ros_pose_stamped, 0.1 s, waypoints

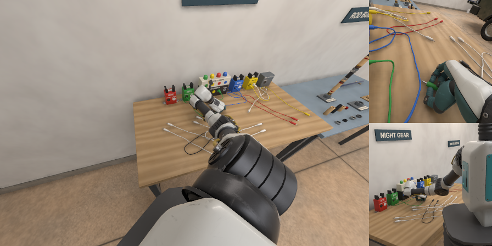R 274 -739 -5, 10 -38 -92, -97 -26 0, 4, tips 17 32 105, 19 59 107, 7 44 68, -10 40 61, -22 40 55. Base. Head -51 49. Camera 49 -67 627, 40 -51 -76, -78 -62 1
pose: {position: {x: 0.2736, y: -0.7391, z: -0.0047}, orientation: {x: 0.777, y: -0.597, z: 0.159, w: 0.122}}
gripper: {position: 0.0041}
thumb: {thumb_x: 0.0170, thumb_y: 0.0324, thumb_z: 0.1048}
index: {index_x: 0.0192, index_y: 0.0589, index_z: 0.1071}
middle: {middle_x: 0.0067, middle_y: 0.0440, middle_z: 0.0681}
ring: {ring_x: -0.0098, ring_y: 0.0399, ring_z: 0.0608}
little: {little_x: -0.0216, little_y: 0.0396, little_z: 0.0545}
base: {forward: 0.0000, left: 0.0000, turn_left: 0.000}
head: {pan: -0.898, tilt: 0.849}

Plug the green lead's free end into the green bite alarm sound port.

pose: {position: {x: 0.2725, y: -0.7343, z: -0.0057}, orientation: {x: 0.777, y: -0.597, z: 0.159, w: 0.122}}
gripper: {position: 0.0027}
thumb: {thumb_x: 0.0174, thumb_y: 0.0343, thumb_z: 0.1049}
index: {index_x: 0.0191, index_y: 0.0571, index_z: 0.1067}
middle: {middle_x: 0.0067, middle_y: 0.0435, middle_z: 0.0707}
ring: {ring_x: -0.0099, ring_y: 0.0400, ring_z: 0.0629}
little: {little_x: -0.0210, little_y: 0.0395, little_z: 0.0565}
base: {forward: -0.0003, left: -0.0007, turn_left: 0.000}
head: {pan: -0.893, tilt: 0.850}
